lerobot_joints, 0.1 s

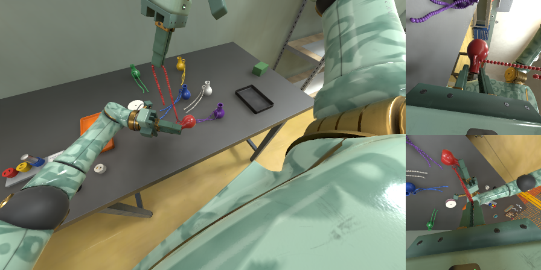R joints 128 55 -91 112 148 -92 48, 462 -161 312, 11 45 -89, -64 71 29, 4. L joints 73 -5 -74 44 -77 106 -51, 426 -150 93, -71 -68 -19, -25 -1 97, 23. Torso joints 251. Camera 159 -45 472, 43 -35 -83, -63 -78 0
{"right_j1.pos": 127.9, "right_j2.pos": 54.9, "right_j3.pos": -90.6, "right_j4.pos": 111.7, "right_j5.pos": 147.6, "right_j6.pos": -91.9, "right_j7.pos": 48.2, "right_grip.pos": 4, "left_j1.pos": 72.8, "left_j2.pos": -5.5, "left_j3.pos": -73.5, "left_j4.pos": 44.3, "left_j5.pos": -77.2, "left_j6.pos": 105.7, "left_j7.pos": -50.6, "left_grip.pos": 21, "t1.pos": 250.6}

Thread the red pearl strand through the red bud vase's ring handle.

{"right_j1.pos": 127.9, "right_j2.pos": 54.9, "right_j3.pos": -90.6, "right_j4.pos": 111.7, "right_j5.pos": 147.6, "right_j6.pos": -91.9, "right_j7.pos": 48.3, "right_grip.pos": 0, "left_j1.pos": 72.8, "left_j2.pos": -5.4, "left_j3.pos": -73.5, "left_j4.pos": 44.3, "left_j5.pos": -77.1, "left_j6.pos": 105.7, "left_j7.pos": -50.7, "left_grip.pos": 0, "t1.pos": 250.7}
